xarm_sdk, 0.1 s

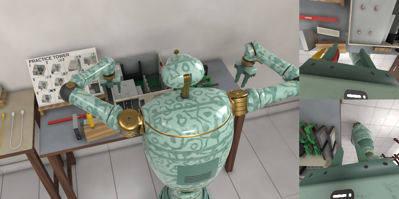R 323 -388 1081, -6 20 -98, -94 -33 -1, 38. L 497 292 1027, 9 -1 -100, -13 -99 0, 68. Base. Camera -829 279 2238, 70 -10 -70, -20 -98 -6
right.set_servo_cartesian([322.6, -388.2, 1081.0, -179.3, 11.9, -70.4])
right.set_gripper_position(291)
left.set_servo_cartesian([497.2, 291.8, 1026.7, -180.0, -5.0, -7.3])
left.set_gripper_position(529)
base.move(0.0, 0.0, 0.0)

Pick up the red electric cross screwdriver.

right.set_servo_cartesian([322.8, -388.6, 1080.9, -179.3, 11.9, -70.4])
left.set_servo_cartesian([461.4, 319.9, 1038.2, -180.1, -7.7, -1.8])
base.move(0.0, -0.1, 0.0)
